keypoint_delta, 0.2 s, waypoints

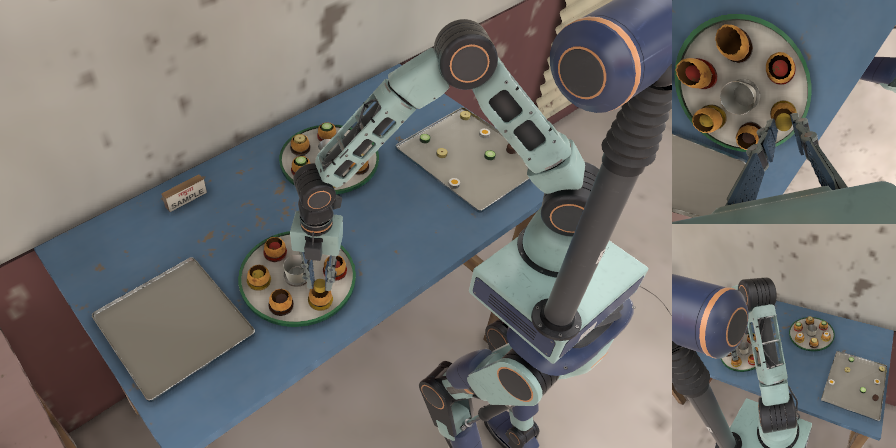R -49 1130 848, 0 100 0, 99 0 -17, 27. Base. Camera 1217, -1 75 67, 100 1 0

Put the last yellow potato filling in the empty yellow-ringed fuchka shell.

R500511501502500497494500499 B500500500
